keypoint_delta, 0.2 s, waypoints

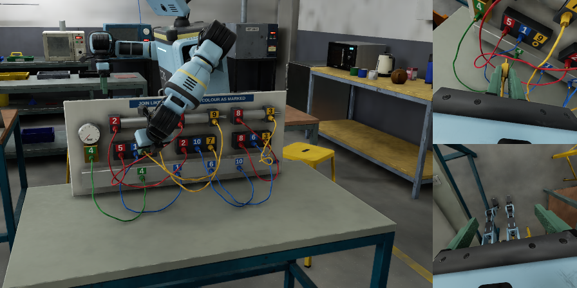R -504 345 1892, 0 100 0, -33 0 94, 110. L -231 439 1308, -43 65 62, 82 -1 57, 14. Base. Camera 671, 0 30 95, 100 -1 0

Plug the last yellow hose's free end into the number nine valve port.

R500500500 L473504540516499504535499526 B500500500
